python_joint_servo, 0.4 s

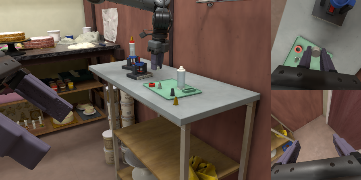R joints -42 86 -69 139 81 -21 -137, 168 -394 204, 72 -12 -68, -15 -99 2, 94. L joints 47 32 -51 54 -83 -42 43, 518 349 81, -7 13 -99, 83 55 1, 27. Torso joints 607. Base. Camera 227 -653 330, 17 93 -33, 98 -20 -4
right.servo_j([-0.726, 1.501, -1.206, 2.424, 1.408, -0.373, -2.395])
right.gripper.move(0.094)
left.servo_j([0.819, 0.557, -0.883, 0.945, -1.453, -0.734, 0.748])
left.gripper.move(0.027)
torso.move(0.607)
base.move(0.000, 0.000, 0.000)

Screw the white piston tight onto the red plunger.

right.servo_j([-0.727, 1.502, -1.205, 2.427, 1.409, -0.373, -2.397])
left.servo_j([0.984, 0.840, -1.193, 1.191, -1.442, -0.325, 1.572])
left.gripper.move(0.025)
